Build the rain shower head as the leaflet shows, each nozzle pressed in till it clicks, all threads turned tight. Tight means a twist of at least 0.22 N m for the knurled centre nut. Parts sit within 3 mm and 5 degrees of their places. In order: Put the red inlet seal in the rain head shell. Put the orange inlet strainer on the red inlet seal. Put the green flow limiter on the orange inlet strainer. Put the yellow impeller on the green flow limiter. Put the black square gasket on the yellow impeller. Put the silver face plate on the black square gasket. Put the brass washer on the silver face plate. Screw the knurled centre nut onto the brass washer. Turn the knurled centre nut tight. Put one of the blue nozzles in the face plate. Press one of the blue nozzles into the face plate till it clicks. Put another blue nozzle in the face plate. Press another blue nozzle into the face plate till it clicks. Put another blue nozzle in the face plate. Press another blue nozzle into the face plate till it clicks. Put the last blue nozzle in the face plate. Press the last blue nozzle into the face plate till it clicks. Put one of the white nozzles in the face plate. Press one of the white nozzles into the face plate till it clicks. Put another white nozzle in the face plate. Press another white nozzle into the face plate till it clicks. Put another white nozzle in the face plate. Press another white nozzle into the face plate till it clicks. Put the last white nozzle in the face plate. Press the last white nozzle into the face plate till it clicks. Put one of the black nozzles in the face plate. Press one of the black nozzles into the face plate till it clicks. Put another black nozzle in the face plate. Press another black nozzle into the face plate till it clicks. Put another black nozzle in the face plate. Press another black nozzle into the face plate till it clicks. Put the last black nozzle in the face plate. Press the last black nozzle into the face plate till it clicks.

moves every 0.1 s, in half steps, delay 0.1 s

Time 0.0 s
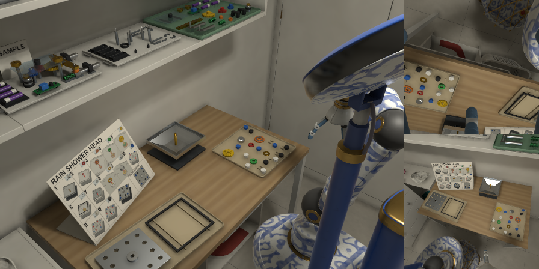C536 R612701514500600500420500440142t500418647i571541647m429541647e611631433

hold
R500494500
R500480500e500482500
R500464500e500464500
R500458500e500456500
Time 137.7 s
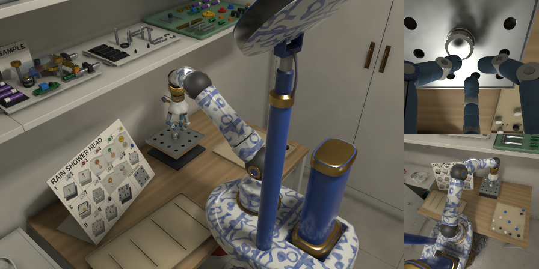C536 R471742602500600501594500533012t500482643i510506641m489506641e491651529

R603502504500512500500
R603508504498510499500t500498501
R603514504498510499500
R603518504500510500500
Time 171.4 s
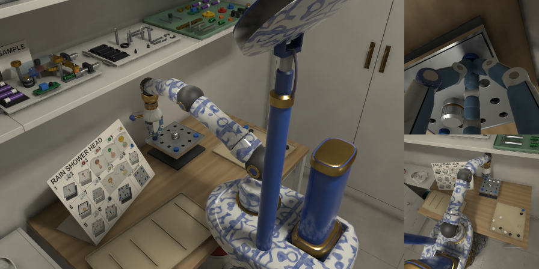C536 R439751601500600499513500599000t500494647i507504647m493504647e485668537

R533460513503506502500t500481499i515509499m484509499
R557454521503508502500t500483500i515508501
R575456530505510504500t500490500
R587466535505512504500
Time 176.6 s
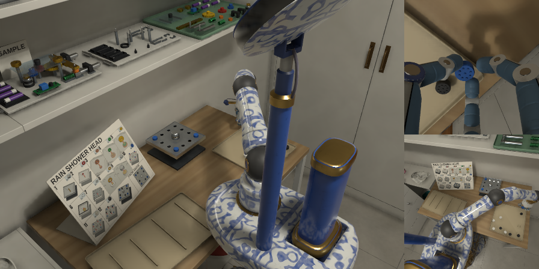C536 R543765646493599512548493587021t500480647i513508645m482511647e536673564

R406468478500470500500
R406468478500472500500
R404466476500472500500
R406468478500470500500
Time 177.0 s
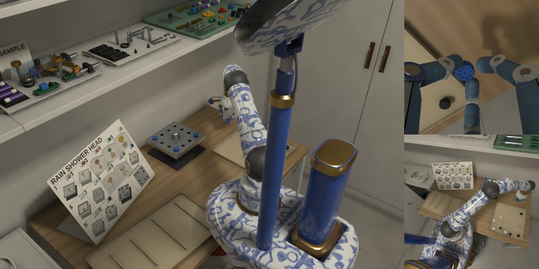C536 R523758641491599511528492596021t500480647i513508645m482511647e527665560

R406468478499470502500
R405468479497472500500
R405468479498472499500
R405468479500472500500
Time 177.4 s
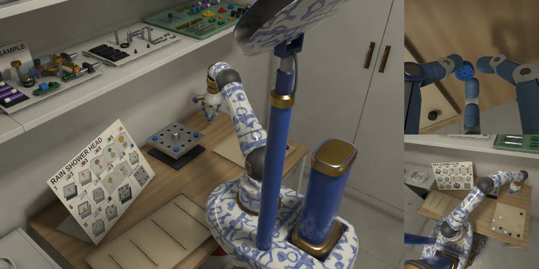C536 R502751636489599508506493600021t500480647i513508645m482511647e519661556

R404470476499472502500
R403474475499474502500
R403480478500474500500
R403486478500472500500
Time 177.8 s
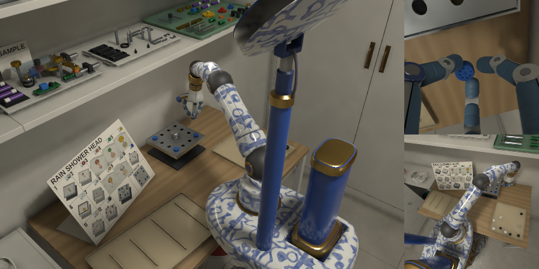C536 R480744631488599505486493599021t500480647i513508645m482511647e512661553

R412496480500472500500
R421502482502474501500
R444504487500480503500
R468504493499488502500
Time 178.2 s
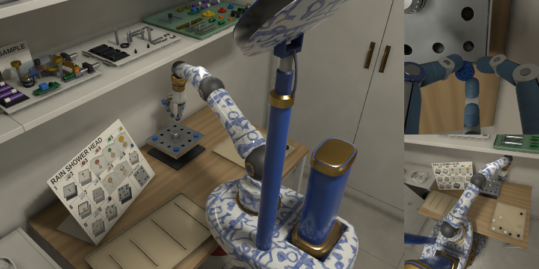C536 R462744627487599503466493594021t500480647i513508645m482511647e504668552

R487502497
hold
hold
hold
R500508500
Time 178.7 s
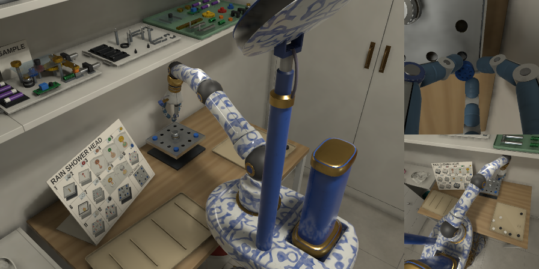C536 R459744626487599502463493593021t500480647i513508645m482511647e502671553

R500516500500498500500
R501526498
R503532500
R501528498
